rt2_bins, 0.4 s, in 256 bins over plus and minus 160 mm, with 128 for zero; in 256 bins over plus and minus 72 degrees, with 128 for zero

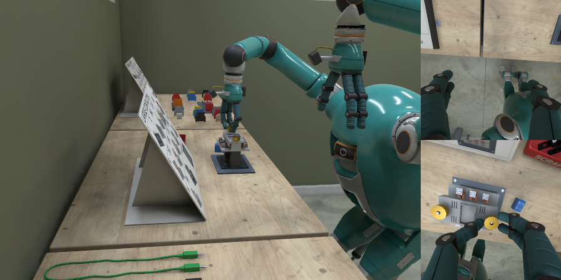R 518 -101 125, 0 -1 -100, 24 -97 1, 23, tips 0 -20 146, 12 19 146, -12 20 146. L 374 315 274, 0 0 -100, 0 -100 0, 126, tips 0 75 145, 12 -74 147, -12 -74 147. Base. Camera 761 981 443, -15 -94 -32, -99 15 3

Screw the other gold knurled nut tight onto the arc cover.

0 127 127 128 129 128 215 207 128 128 128 128 128 128 128 128 128 128 128 128 128 128 128 0 128 128 128 128 128 128 128 128 128 128 128 128
